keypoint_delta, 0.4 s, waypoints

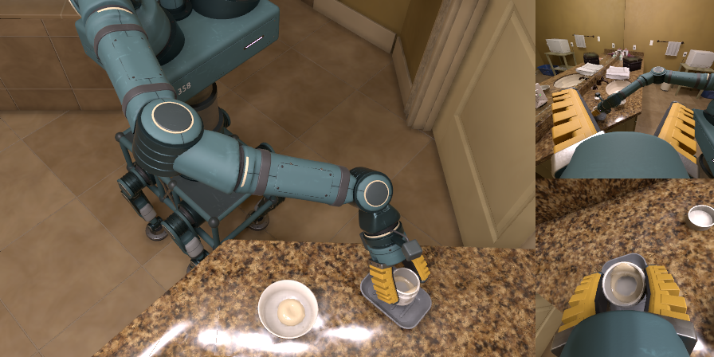R 257 820 338, 41 71 -58, -82 0 -58, 49. L 308 420 739, -55 7 -83, -83 11 55, 87. Camera 890, 1 82 57, 100 -2 0

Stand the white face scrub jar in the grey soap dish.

R499500498493500495508500506 L500500500496500503504499498
